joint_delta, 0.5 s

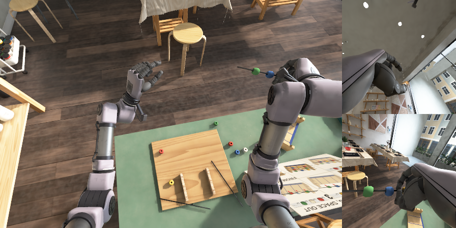R joints 28 8 122 -10 -96 42, 562 -347 374, 44 13 -89, 70 -67 25, 0, tips 15 39 108, 21 51 110, 5 44 70, -11 41 62, -27 39 56. L joints 20 1 84 137 -47 -103, 621 46 344, 65 -76 9, -6 -16 -98, 23, tips 15 -20 124, 23 -73 126, 5 -44 74, -11 -40 66, -27 -38 59. Torso joints 555. Base. Head 0 65. Camera 221 0 806, 43 0 -90, 0 -100 0

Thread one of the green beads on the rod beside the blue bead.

R505467319349532649500t502506497i500497498m500500500r500500500l500500499 L500500500501500499501t500500500i500500500m500500500r500500500l500500499 B500500500
